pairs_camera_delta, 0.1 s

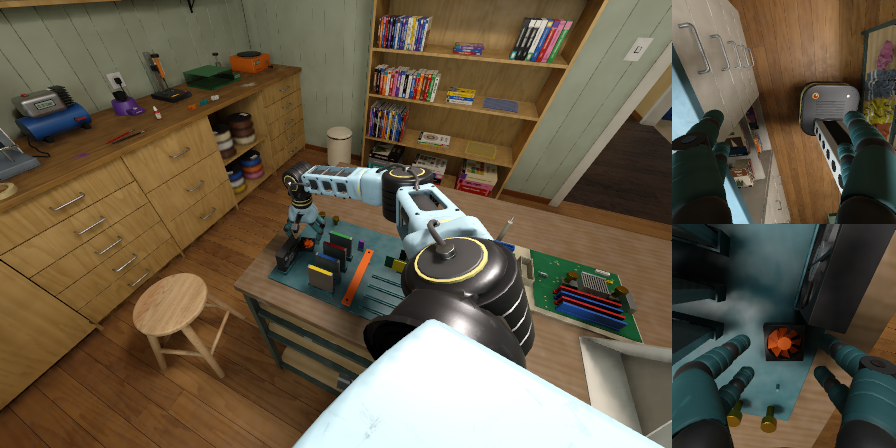R -96 36 823, 0 72 69, -99 -11 12, 64, tips 19 -40 131, 19 40 131, -19 40 131, -19 -40 131. L -408 469 130, 0 72 70, 58 -57 59, 112, tips 19 66 131, 19 -66 131, -19 -66 131, -19 66 131. Base. Head -55 44. Camera 659, 0 -72 -70

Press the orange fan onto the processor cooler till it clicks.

R: position x=+1 y=+1 z=+2 rotation rx=+0.3 ry=-0.1 rz=+0.1 grip=+1 thumb thumb_x=+0 thumb_y=+0 thumb_z=-1 index index_x=+0 index_y=+0 index_z=+0 middle middle_x=+0 middle_y=+0 middle_z=+0 ring ring_x=+0 ring_y=+0 ring_z=+0 | L: position x=+0 y=+0 z=+0 | base forward=+0 left=+0 turn_left=+0.0
